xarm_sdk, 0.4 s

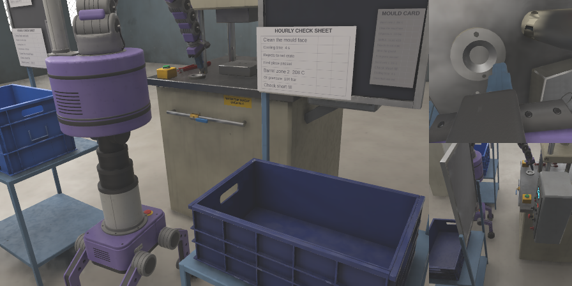R 717 -16 942, 35 0 -94, 94 -2 35, 0. Base. Camera -988 -1006 1278, 81 45 -37, 46 -89 -6
arm.set_servo_cartesian([716.6, -16.3, 941.6, 159.7, -0.3, 88.6])
arm.set_gripper_position(0)
base.move(0.0, 0.0, 0.0)

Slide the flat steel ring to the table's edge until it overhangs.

arm.set_servo_cartesian([734.1, -2.0, 934.8, 158.2, -0.3, 90.1])
